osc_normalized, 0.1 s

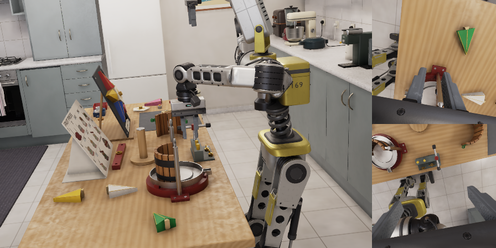R 278 -292 606, 0 0 -100, 0 -100 0, 110. L 369 310 291, 0 0 -100, 100 0 0, 27. Base. Camera 467 1764 776, -6 -95 -29, -99 8 -8

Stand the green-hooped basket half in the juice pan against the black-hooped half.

[0.003, -0.025, 0.000, 0.005, -0.013, -0.014, -1.00, 0.000, 0.000, 0.000, 0.000, 0.000, 0.000, 0.51, 0.000, 0.000, 0.000]
